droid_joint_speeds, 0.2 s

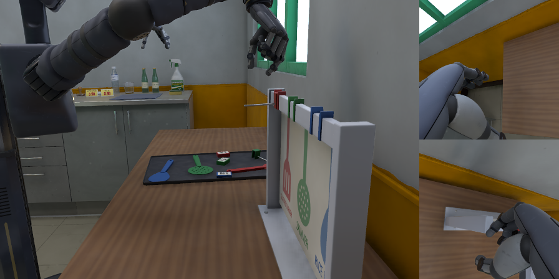R joints 129 55 -114 60 -99 108 -130, 524 -536 354, -34 15 -93, 47 -83 -30, 20, tips 15 23 124, 15 71 126, 6 43 74, -10 40 66, -21 39 60. L joints 120 56 -77 94 87 -97 36, 528 308 438, 0 0 -100, -100 0 0, 96, tips 15 12 123, 21 -106 124, 4 -106 125, -13 -107 122, -28 -104 102. Torso joints 642. Base. Camera 59 -1209 377, 42 87 -24, 90 -44 -3

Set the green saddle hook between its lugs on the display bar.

[-0.08, 0.04, 0.18, 0.22, 0.30, 0.15, 1.21, 0.80, 0.000, 0.000, 0.000, 0.000, 0.000, 0.000, 0.000, 0.000, 0.000, 0.000, 0.000, 0.000, 0.000, 0.000, 0.000, 0.00, 0.00, 0.00, 0.00, 0.00, 0.00, 0.00, 0.00, 0.000, 0.000, 0.000, 0.000, 0.000, 0.000, 0.000, 0.000, 0.000, 0.000, 0.000, 0.000, 0.000, 0.000, 0.000, 0.000, 0.000, 0.000, 0.00]
